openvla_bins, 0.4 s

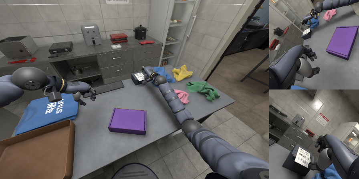R 75 -132 766, -26 10 96, -28 -96 2, 20, tips 17 23 107, 17 71 108, 6 44 74, -10 40 66, -22 39 60. L -239 58 464, 0 71 70, -66 53 -54, 28, tips 15 -25 124, 23 -69 125, 6 -68 126, -10 -40 66, -22 -39 60. Base. Camera 1418, 0 -72 -70

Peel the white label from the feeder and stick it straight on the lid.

128 133 136 128 128 128 53 128 128 128 128 128 128 128 128 128 128 128 128 128 128 128 128 128 128 128 128 128 76 128 128 128 128 128 128 128 128 128 128 128 128 128 128 128 128 128 128
